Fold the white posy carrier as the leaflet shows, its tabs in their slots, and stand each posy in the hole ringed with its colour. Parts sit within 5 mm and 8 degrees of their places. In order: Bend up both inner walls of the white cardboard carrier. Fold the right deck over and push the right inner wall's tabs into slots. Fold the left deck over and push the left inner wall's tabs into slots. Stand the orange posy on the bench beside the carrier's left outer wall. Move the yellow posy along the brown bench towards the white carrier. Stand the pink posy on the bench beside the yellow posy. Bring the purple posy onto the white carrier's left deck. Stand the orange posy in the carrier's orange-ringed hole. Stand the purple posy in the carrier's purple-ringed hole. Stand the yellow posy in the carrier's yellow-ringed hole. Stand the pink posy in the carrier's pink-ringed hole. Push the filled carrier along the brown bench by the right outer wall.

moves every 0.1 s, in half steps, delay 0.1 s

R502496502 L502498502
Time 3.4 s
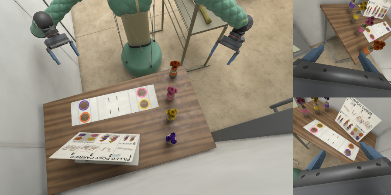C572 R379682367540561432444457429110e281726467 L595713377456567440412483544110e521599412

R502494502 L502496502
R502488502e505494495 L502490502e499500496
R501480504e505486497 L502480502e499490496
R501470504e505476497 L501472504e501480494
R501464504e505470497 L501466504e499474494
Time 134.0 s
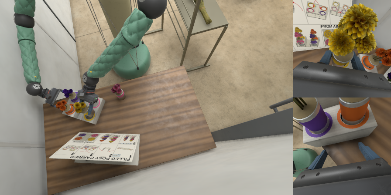C572 R337762329560577481470500405100e275695462 L390724301468557424408500539053e499615390

L484512502e464530499
L492506503
hold
L502498502
hold
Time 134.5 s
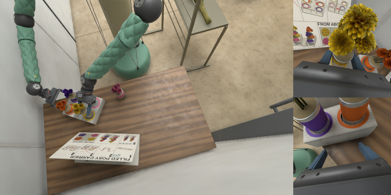C572 R337761329560577481470500405100e275695462 L387727301469557424407500538053e494620390

L502496502
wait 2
L496500497
L489502492
L491506493
L496510497
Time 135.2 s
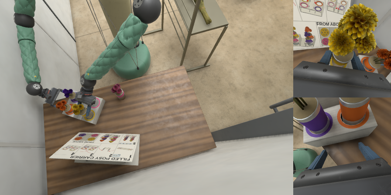C572 R337761329560577481470500405100e275695462 L385728299469557424407500538053e493621390

L502520502
L504528503
L502542502
L502550502
L501548504
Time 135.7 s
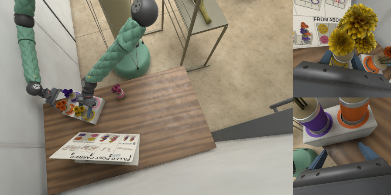C572 R338761329560577481470500405100e275695462 L385736298469557424407500538053e490627391

L501536504
L501522504
L504510503500500500517
hold
hold
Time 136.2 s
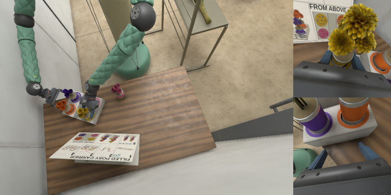C572 R337762329560577481470500405100e275695462 L384746298469557424407500538053e488636393

hold
L502498502
hold
hold
hold
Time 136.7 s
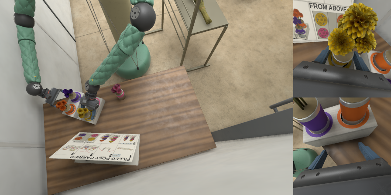C572 R337762329560577481470500405100e275695462 L385746298469557424407500538070e488636393

hold
L509484521
L517470541
L522458563500498500500e535472497
L521452584e541466497
L513460597500496500500e532476500
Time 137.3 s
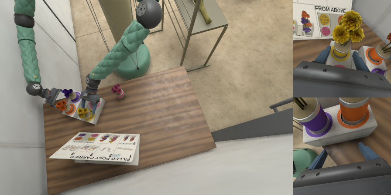C572 R338762329560577481470500405100e275695462 L388739309470557424407500537070e495631393

L505472601500494500500e522494503
L504484605502494500500e518504504
L510490604502494500503e519512507
L533494597500492500500e531512510
L554498592500492500506e545512514
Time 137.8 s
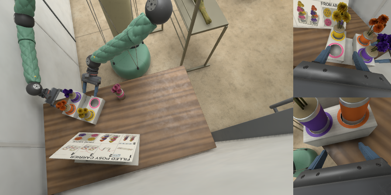C572 R337762329561577481470500405100e276695462 L391734336474558423405500532070e505627394

L572498580500494500500e556508518
L583498572500494500503e564504521
L591498557502492500500e568498523
L597498541502492500500e582510535
L600498519500494500500e586508540
